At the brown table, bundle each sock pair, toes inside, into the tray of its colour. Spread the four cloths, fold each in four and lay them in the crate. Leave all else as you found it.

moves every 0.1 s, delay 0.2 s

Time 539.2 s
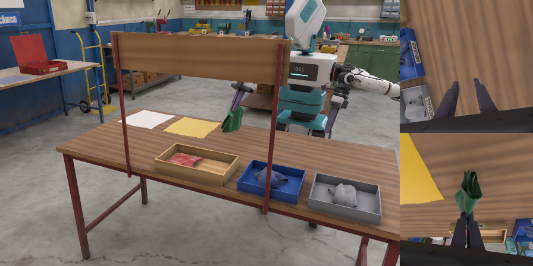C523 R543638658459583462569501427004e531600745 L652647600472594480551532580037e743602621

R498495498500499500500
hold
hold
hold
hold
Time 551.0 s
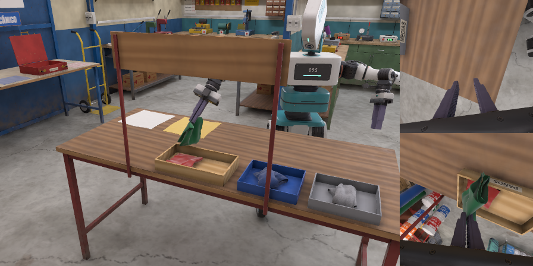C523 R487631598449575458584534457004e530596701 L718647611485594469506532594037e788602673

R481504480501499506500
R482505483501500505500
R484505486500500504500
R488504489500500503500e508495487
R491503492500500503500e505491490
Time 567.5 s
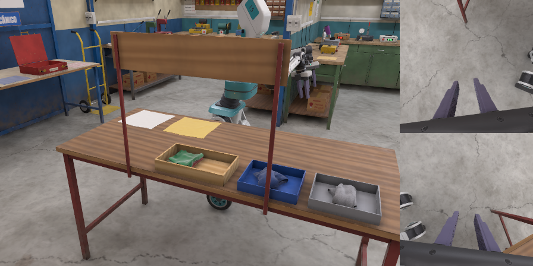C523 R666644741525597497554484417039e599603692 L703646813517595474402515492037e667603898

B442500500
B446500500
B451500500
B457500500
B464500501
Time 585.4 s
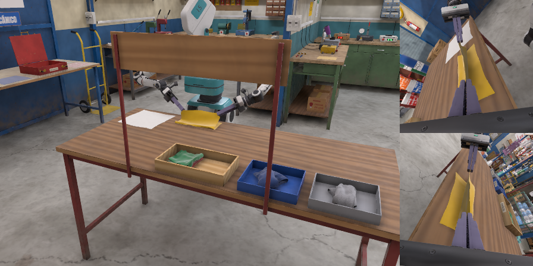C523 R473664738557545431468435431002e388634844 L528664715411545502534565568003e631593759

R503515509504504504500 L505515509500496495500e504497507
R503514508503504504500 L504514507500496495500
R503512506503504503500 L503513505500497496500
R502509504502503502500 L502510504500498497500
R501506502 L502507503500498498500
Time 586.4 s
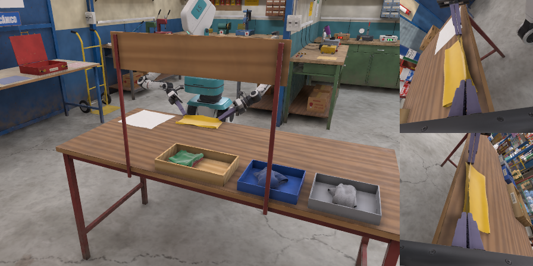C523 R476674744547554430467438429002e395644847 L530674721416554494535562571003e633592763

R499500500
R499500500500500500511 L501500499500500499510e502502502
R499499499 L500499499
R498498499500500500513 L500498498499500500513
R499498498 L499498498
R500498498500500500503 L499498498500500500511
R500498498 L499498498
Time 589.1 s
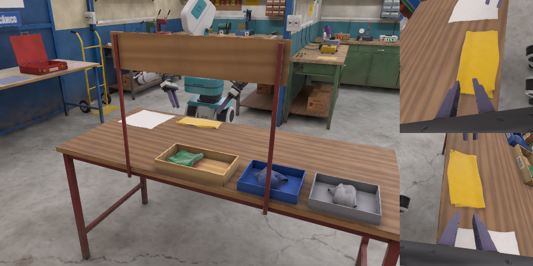C523 R461661748532577444444467424031e390634836 L526659709441579485506523597032e630593757

R485493497507507500500 L491499500505486498503
R484493498506508500500 L491500502503485500500
R483494498505509501503 L491500502502485501500
R481494498505509501500 L490501503502485501500
R479493499506509500504 L489501503501484502504
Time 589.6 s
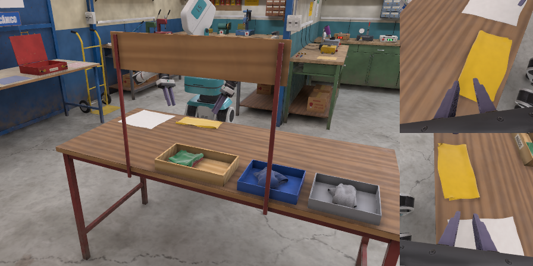C523 R453658746525584451434478428031e389630830 L521658708450584481483511598035e624599748

R478493500506509500500 L488501503501484502500
R477494500505509501505 L487501504501485501500
R475494499505509501500 L487501504501485501500
R475494500505509501500 L486501504501484502504
R474493501506509501500 L486501505501484502500
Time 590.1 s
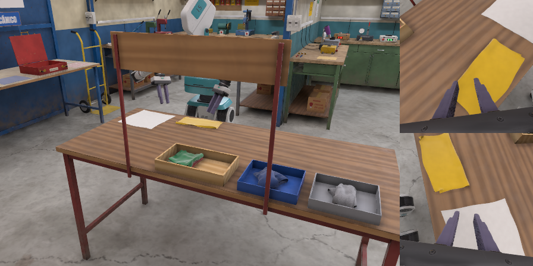C523 R442654746516589457422485439036e387626828 L514658710455584469454508589039e619604743

R472493501506508501500 L486502506501484502500
R471494501505508501500 L485502505501484502500
R471494502505509501503 L484503506501485501503
R470494502505509501500 L484503507501485501500
R470494502505509501500 L484503507501485502500
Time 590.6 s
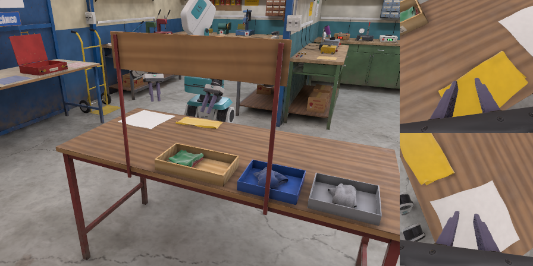C523 R427650747509593464413490451036e385621828 L507659712463583458429505571043e605614733

R472495502505508500500 L485503507501486502500
R475495502504507500500 L487504506501488501500
R481496501503505501500 L490503504500491501500
R487497501502503501500e497491501 L493502504500494500503
R494499500
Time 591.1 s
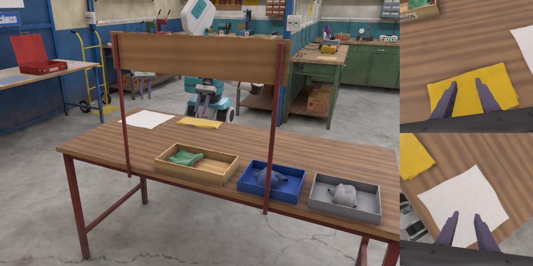C523 R411647748504596472407493465039e383617829 L498661716473583451413501549046e585623726

R498500500500501500500 L499500500500499500500
hold
hold
hold
hold
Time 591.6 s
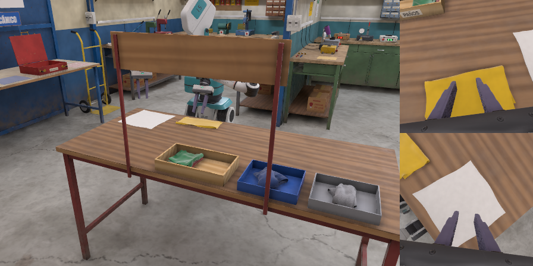C523 R407647748502597474406493468039e383615829 L496661717476583449410501544049e580625726

L501503500
L501507499500499500500
L502511498501498501500
L502515498
L502518498500498500500
L502519498500498500500
L501518499e504503503
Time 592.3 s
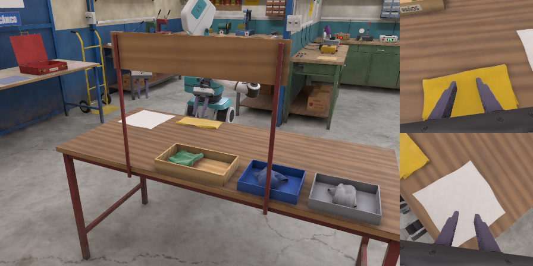C523 R407647748502596474406493468039e383615829 L497666716476583450409500542049e582627727

L500516500500499501500
L500512501
L500508501500500500500
L500504500
hold
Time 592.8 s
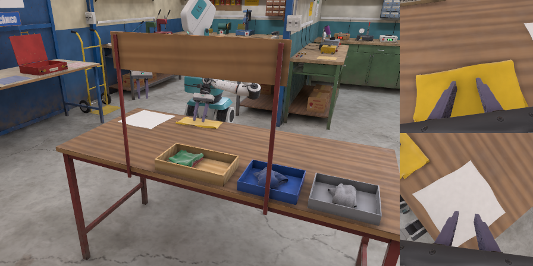C523 R407647748502597474406493468039e383615829 L498675716477583449408499540049e584630729

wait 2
L500500500
L500502500
L500503500
L500503500
L500503500
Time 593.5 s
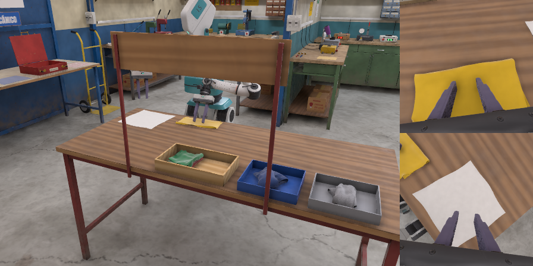C523 R408647748502596474406493468039e383615829 L498677716477583449408500540049e584630729

hold
L500503500500500500492
hold
hold
hold
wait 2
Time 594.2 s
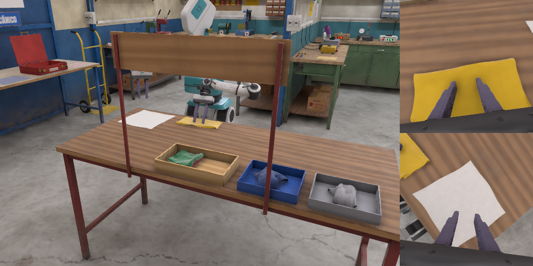C523 R408647748502596474406493468039e383615829 L498677716477583448408500540049e584631730

L500503500501500500495
hold
hold
hold
L500503501501500500493
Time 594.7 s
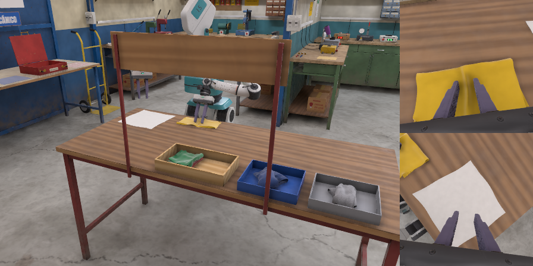C523 R408647748502596474406493468039e383615829 L498677716477583449408500540036e584631730

hold
hold
hold
L500503501500500500494
hold
L500504501
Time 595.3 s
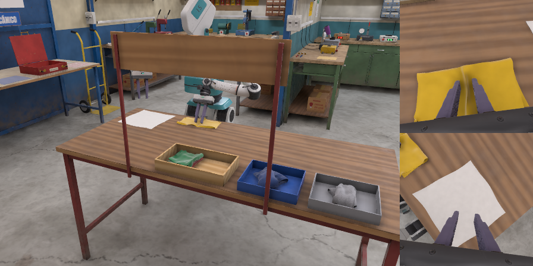C523 R408647748502596474406493468039e383615829 L498677716477583448408499540024e584631730

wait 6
L500505501
L500505501501501499493
hold
L500505501502500500500
L500505501502500500504
hold
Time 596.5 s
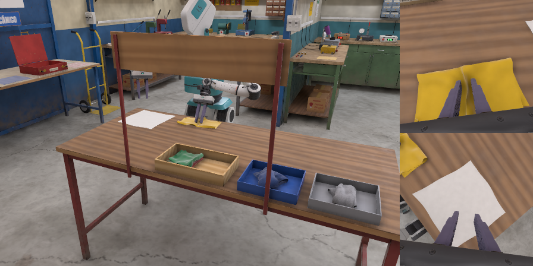C523 R408647748502596474406493468039e383615829 L498677716477582448408500540024e584631730

hold
L501505501501500499494
hold
hold
hold
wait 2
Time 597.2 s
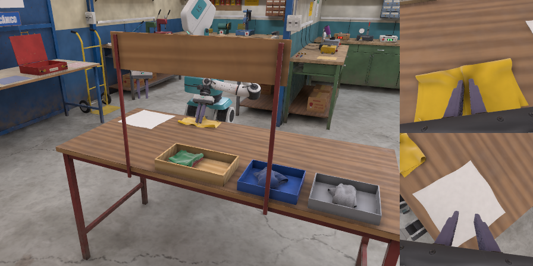C523 R408647748502596474406493468039e383615829 L497677716477583449408500540013e584631730

L501505501501500500494
L501505501501500500494
L501505500
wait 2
L501506500
hold
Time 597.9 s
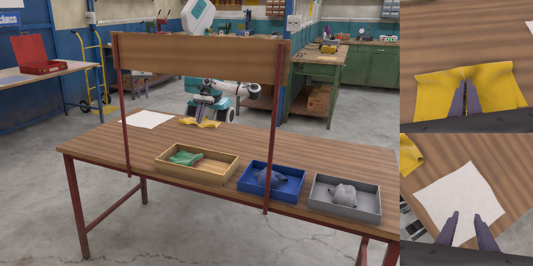C523 R408647748502596474406493468039e383615829 L497677716477583449408499540005e585631730

L501505500
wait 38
L501506500
hold
L501505500
hold
hold
hold
hold
hold
hold
hold
hold
hold
L500505499
L500504497
L499504496500498499500
L499504495500497499500
L499504495501497499500
L499504495
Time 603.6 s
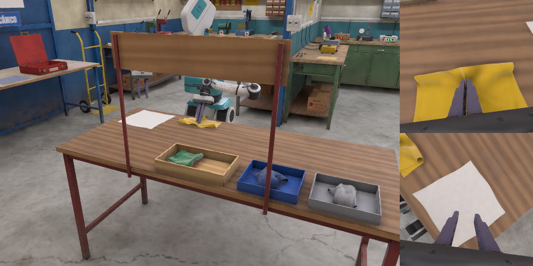C523 R408647748502596474406493468039e383615829 L497677715477583448408499539004e584631730

L499504497500499500495
L500504498500499500500
L500504499
hold
hold
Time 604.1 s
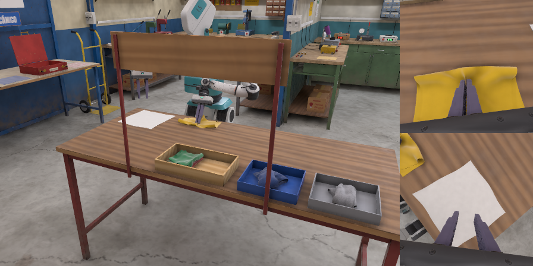C523 R408647748502596474406493468039e383615829 L496677714479583448407500536004e582631729

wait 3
L500503499501500500510
hold
hold
L501503500
hold
L501504500
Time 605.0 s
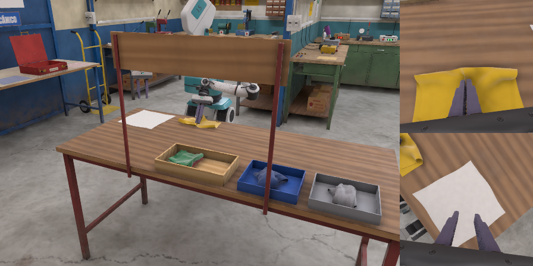C523 R408647748502596474406493468039e383615829 L496677713479583448407499536012e582631729

L501504500500500499506
hold
hold
hold
L501503500501499500507
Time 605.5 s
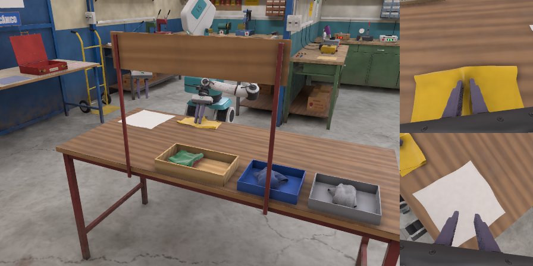C523 R407647748502596474406493468039e383615829 L496677713479583448407500537017e582631729

hold
hold
L501504500
L501504500501500499506
hold
hold
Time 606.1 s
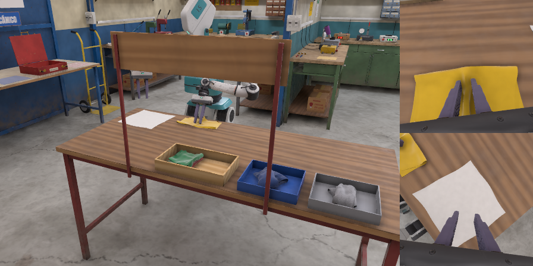C523 R408647748502596474406493468039e383615829 L496677713479583448407499536024e582632729

hold
L502503500500500500506
hold
hold
L501504500
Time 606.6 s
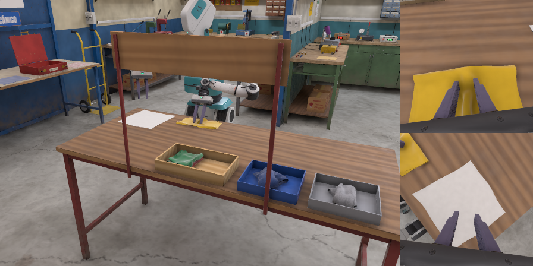C523 R407647748502596474406493468039e383615829 L496677713479582448407499536035e582632729

L501504500501499499507
hold
hold
hold
L502503499501500500506
hold
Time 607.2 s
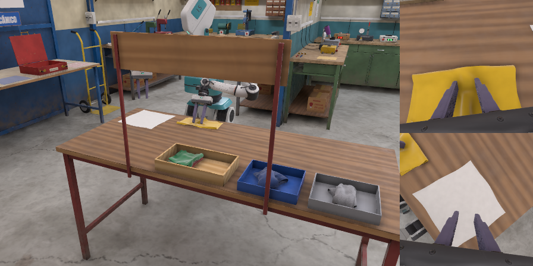C523 R408647748502596474406493468039e383615829 L496677713479583448407500536042e582632729

hold
hold
L501504500500500499505
hold
L501503500
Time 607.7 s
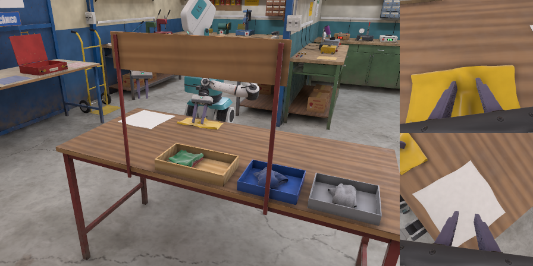C523 R407647748502596474406493468039e383615829 L496677713479583448407499536052e582631729

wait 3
L501504500
hold
hold
L501497500
L501492500501500500497
L500486499
L500482500500501500496
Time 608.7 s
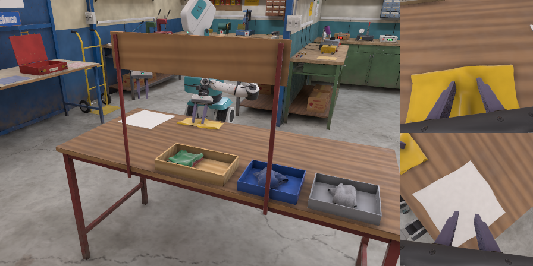C523 R408647748502597474406493468039e383615829 L496676713480583448407500536053e582631729

L499487501501505498500
L499495501501511496500
L499498501501514496500
L499498503502514496496
L498498504502515496500
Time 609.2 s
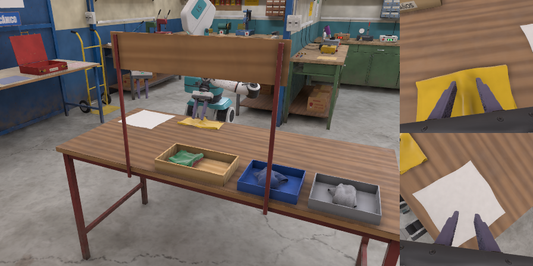C523 R407647748502596474406493468039e383615829 L496670714477584451412503547049e582628728

L497499504501515496500
L497499505501515496500
L498499505502515495496
L498499505502514495500
L497500507502514496500
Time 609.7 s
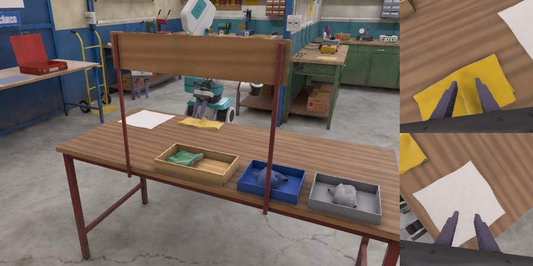C523 R408647748502596474406493468039e383615829 L495669716471588461429508570041e586624727

L497500508502515496500e501491497
L496499508501515496497
L496499509501515496500
L496500510502515495500
L497500510502515495500
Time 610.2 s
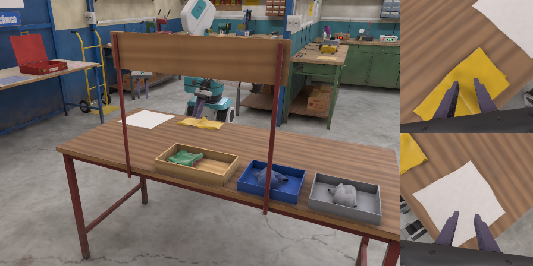C523 R407647748502597474406493468039e383615829 L493669720469591472453511587038e587620725

L496500510502515496496
L496500510502514496500
L496500511501514496500
L496500512501515496500
L496500513502515495496
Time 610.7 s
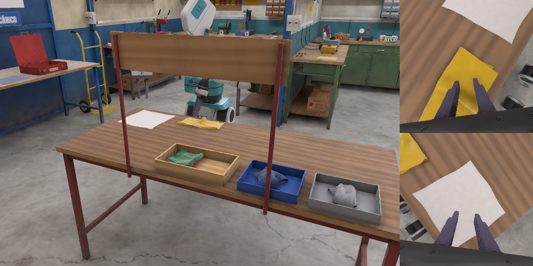C523 R408647748502597474406493468039e383615829 L491669726471594484480511597034e584618724

L495500513502515495500
L495500513501515496500
L495500513501514496500
L495500514502514495496
L495500515502515495500
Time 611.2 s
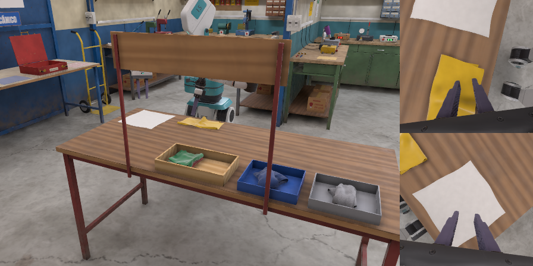C523 R408647748502597474406493468039e383615829 L489669733476597494510509599030e578617722

L494500515501515496500
L495500514501513497500
L496500512502511497500
L497500509501508497500
L498500506500506498500
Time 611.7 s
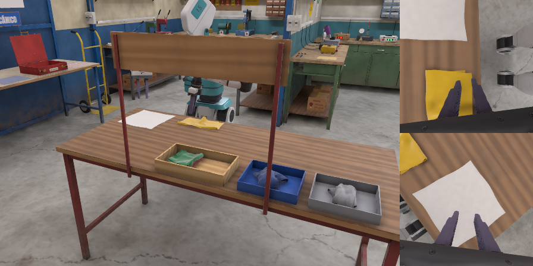C523 R407647748502597474406493468039e383615829 L486669741484599502536504593026e569616720

L499500503
hold
hold
L500502500
L500504500500500499500
L500507500500500498500
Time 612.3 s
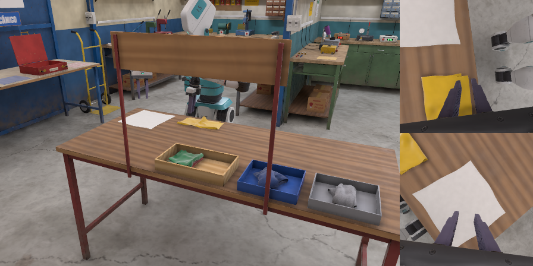C523 R408647748502596474406493468039e383615829 L485669743486599504543503590026e565616720

L499509501499500497500
L500511501498500497500
L500512501498500497500
L500512500499500497500
L499510500499500498500
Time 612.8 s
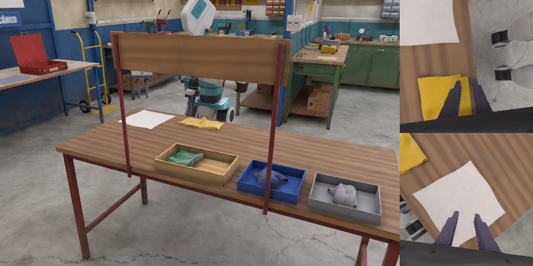C523 R407647748502597474406493468039e383615829 L485673744490599502543502590026e563617720

L499507501499500499500
L500505501500500499500
L501503500500500499500
hold
hold
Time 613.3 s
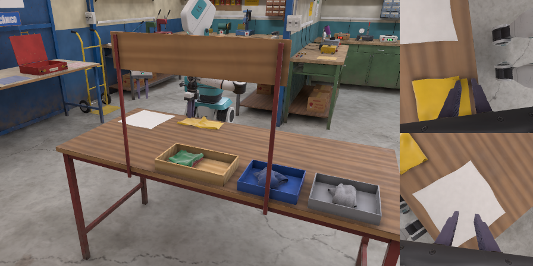C523 R407647748502596474406493468039e383615829 L485678744494600501543502590026e560619721

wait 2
L499502500
L499503500
L500503500
L500503500
hold
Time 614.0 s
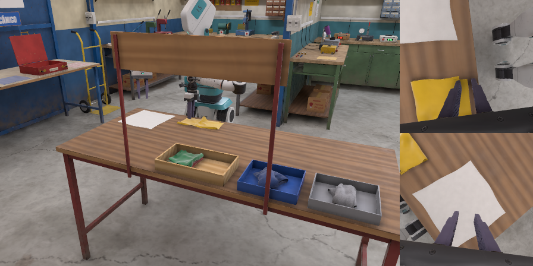C523 R408647748502596474406493468039e383615829 L485679744494600500543502590026e560619721

L500503499500500500493
L499503498
L498503496501500500487
L499503497
L499503497500500500494
L498503496500500500494
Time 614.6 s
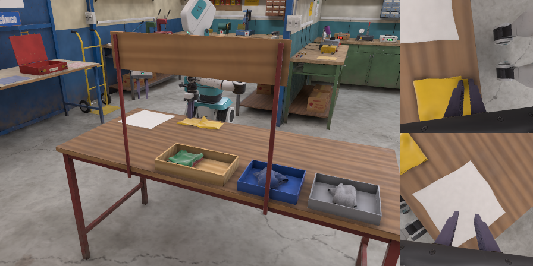C523 R408647748502596474406493468039e383615829 L484679743494600500543502590013e560619721

hold
L499503498
hold
L500504499
hold
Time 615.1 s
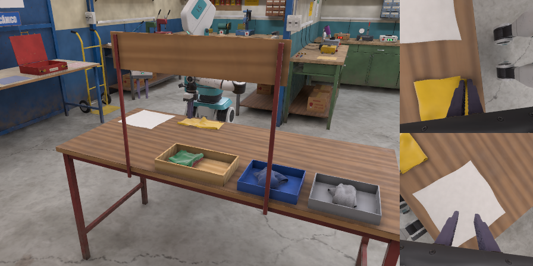C523 R408647748502596474406493468039e383615829 L484679742494600500544502590007e559619721

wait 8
L500502499497500501500
L500502499494500502504
L500500500493500502500
L500500499493500502516
L499500498494500502500
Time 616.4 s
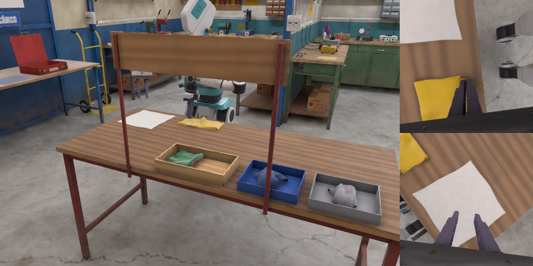C523 R408647748502596474406493468039e383615829 L484679741493600496544507590004e560619721

L499500497495500502512
L497500495
L498502495
L498502495
L498502495
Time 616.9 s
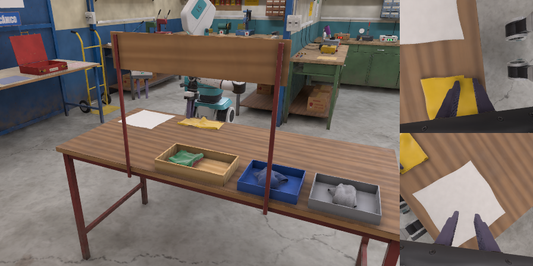C523 R408647748502596474406493468039e383615829 L483678740489598486543517588032e559619721

hold
hold
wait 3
L499501498
hold
hold
